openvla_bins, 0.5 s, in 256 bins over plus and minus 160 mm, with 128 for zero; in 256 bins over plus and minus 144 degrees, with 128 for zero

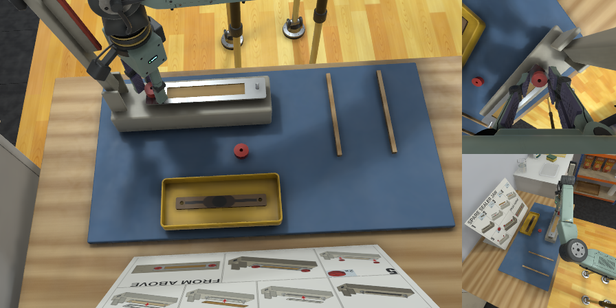R -142 -120 806, 6 42 91, -71 -63 33, 34. Camera 1580, -6 -41 -91

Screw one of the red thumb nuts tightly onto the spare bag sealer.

128 127 127 125 105 77 73
